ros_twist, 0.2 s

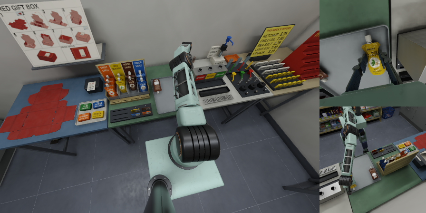R 626 -225 32, -21 -1 -98, 6 -100 0, 40. Base. Camera -15 121 757, 49 -10 -87, -20 -98 0

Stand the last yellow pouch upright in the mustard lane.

twist: {linear: {x: 0.000, y: -0.002, z: 0.004}, angular: {x: 0.00, y: -0.04, z: 0.00}}
gripper: {position: 0.036}
cmd_vel: {linear: {x: 0.000, y: 0.000}, angular: {z: 0.00}}
